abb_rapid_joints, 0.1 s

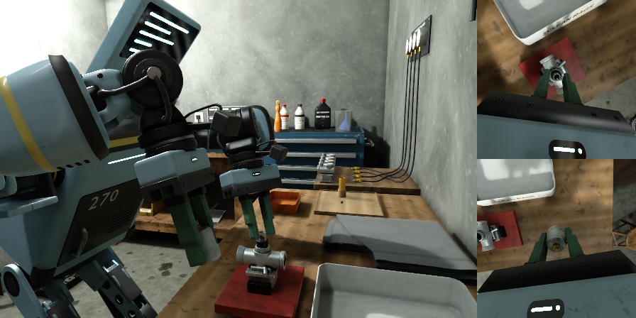R joints 132 55 -79 102 84 -97 -146, 566 -323 199, 32 -5 -94, 17 -98 12, 34. L joints 121 3 -77 82 -107 87 42, 558 -92 129, 29 -22 -93, -57 -82 1, 26. Torso joints 342. Base. Camera 760 -640 376, -40 90 -18, 91 40 -3
T_ROB_R: MoveAbsJ [131.8,55.4,-79.0,101.7,83.8,-97.0,-146.2], vmax, fine, tool0;
T_ROB_R: g_MoveTo 34.0;
T_ROB_L: MoveAbsJ [120.8,3.1,-76.9,82.0,-106.6,86.8,42.4], vmax, fine, tool0;
T_ROB_L: g_MoveTo 25.6;
Set_torso [342.3];
Set_base [0.0,0.0,0.0];

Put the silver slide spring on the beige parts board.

T_ROB_R: g_MoveTo 24.9;
T_ROB_L: g_MoveTo 9.6;
Set_base [0.0,0.1,0.0];
